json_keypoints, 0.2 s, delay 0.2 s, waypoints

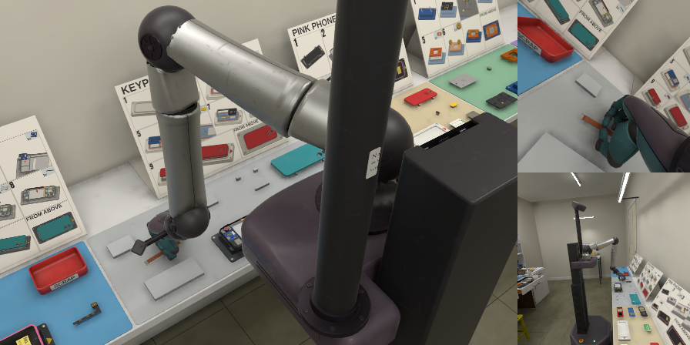R 450 201 -3, 5 0 -100, 99 9 5, 0, tips 18 37 105, 19 55 107, 7 44 68, -10 40 60, -21 40 54. Base. Camera -321 424 904, 64 -40 -66, -55 -84 -2
{"arm": {"points": [444.8, 201.1, 116.7, 440.4, 200.0, -3.7, 460.3, 201.8, -2.7], "thumb": [17.8, 36.5, 105.4], "index": [19.0, 55.1, 107.1], "middle": [6.7, 43.9, 67.7], "ring": [-9.6, 40.2, 59.6], "little": [-21.3, 39.5, 54.0]}, "base": [0.0, 0.0, 0.000]}

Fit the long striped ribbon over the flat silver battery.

{"arm": {"points": [436.7, 170.2, 146.7, 432.2, 169.4, 26.3, 452.3, 171.2, 27.3], "thumb": [17.8, 39.4, 104.6], "index": [19.5, 52.9, 105.8], "middle": [6.7, 44.9, 64.7], "ring": [-9.6, 40.2, 58.3], "little": [-21.2, 40.3, 53.1]}, "base": [-0.5, 0.2, 0.000]}
